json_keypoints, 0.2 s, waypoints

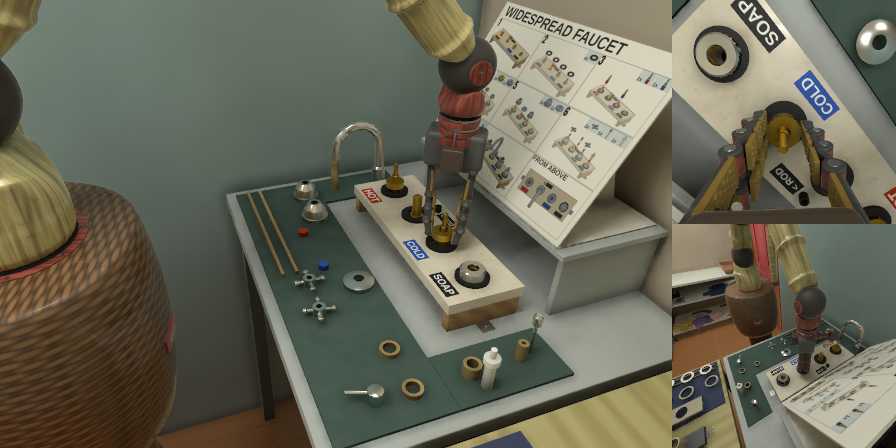R 655 144 92, -2 0 -100, -92 40 2, 34. Camera 398 -597 599, 8 83 -55, 100 -10 -1
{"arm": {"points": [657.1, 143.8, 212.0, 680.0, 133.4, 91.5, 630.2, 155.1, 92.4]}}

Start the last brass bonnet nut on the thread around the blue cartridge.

{"arm": {"points": [657.8, 143.1, 211.1, 677.4, 120.0, 90.6, 634.7, 168.3, 91.7]}}
